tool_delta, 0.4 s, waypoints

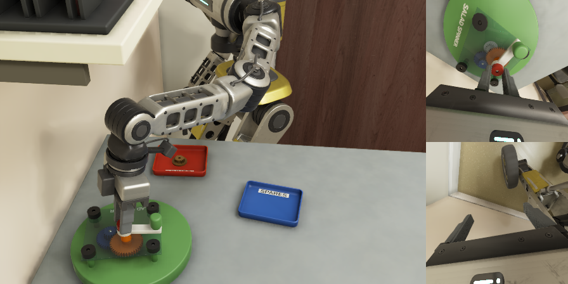R -88 1073 1535, 0 100 0, 45 0 -89, 110. L -162 587 579, -15 99 -8, 45 0 -89, 24. Base. Camera 1532, 0 58 82, 100 0 0

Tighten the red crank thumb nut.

R499500500500500501500 L499500500501500501514 B500500500
